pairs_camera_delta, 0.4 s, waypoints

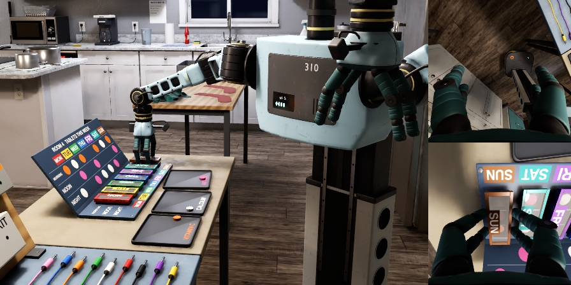R -244 52 1812, 1 97 26, -14 26 -96, 36, tips 19 -26 130, 19 26 131, -19 26 131, -19 -26 130. L 223 -31 758, 1 96 26, -67 -19 72, 112, tips 19 66 131, 19 -66 131, -19 -66 131, -19 66 131. Base. Camera 572, -1 -96 -26

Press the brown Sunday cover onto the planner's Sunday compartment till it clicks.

R: position x=+1 y=+8 z=+2 rotation rx=-0.5 ry=+0.5 rz=+0.1 grip=-17 thumb thumb_x=+0 thumb_y=+20 thumb_z=-7 index index_x=+0 index_y=-30 index_z=-13 middle middle_x=+0 middle_y=-30 middle_z=-12 ring ring_x=+0 ring_y=+30 ring_z=-12 | L: position x=+0 y=+0 z=+0 rotation rx=+0.1 ry=+0.0 rz=+0.0 | base forward=+0 left=+0 turn_left=+0.0
